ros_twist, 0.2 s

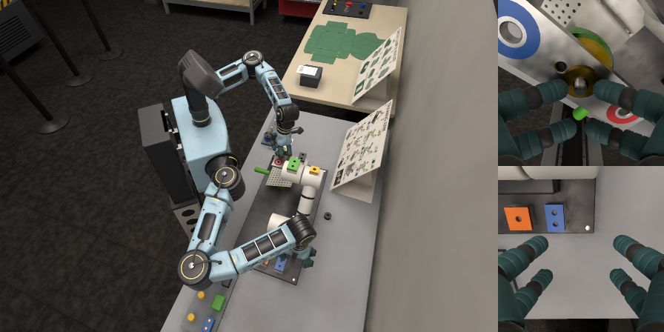R 220 -460 936, 0 0 -100, 76 -64 0, 58, tips 18 -37 131, 19 37 131, -19 37 131, -19 -37 131. L 336 -25 951, -14 -2 -99, 0 -100 1, 18, tips 19 17 110, 19 -17 110, -19 -11 106, -19 11 106. Base. Camera 18 -739 1896, 15 59 -80, 95 -32 -6

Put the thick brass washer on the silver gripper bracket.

right_twist: {linear: {x: 0.000, y: 0.000, z: 0.000}, angular: {x: 0.00, y: 0.00, z: 0.00}}
right_gripper: {position: 0.058}
right_thumb: {thumb_x: 0.000, thumb_y: 0.000, thumb_z: 0.000}
right_index: {index_x: 0.000, index_y: 0.000, index_z: 0.000}
right_middle: {middle_x: 0.000, middle_y: 0.000, middle_z: 0.000}
right_ring: {ring_x: 0.000, ring_y: 0.000, ring_z: 0.000}
left_twist: {linear: {x: 0.000, y: 0.000, z: 0.000}, angular: {x: 0.00, y: 0.00, z: 0.00}}
left_gripper: {position: 0.003}
left_thumb: {thumb_x: 0.000, thumb_y: 0.006, thumb_z: 0.001}
left_index: {index_x: 0.000, index_y: -0.007, index_z: 0.004}
left_middle: {middle_x: 0.000, middle_y: 0.000, middle_z: 0.000}
left_ring: {ring_x: 0.000, ring_y: 0.000, ring_z: 0.000}
cmd_vel: {linear: {x: 0.000, y: 0.000}, angular: {z: 0.00}}
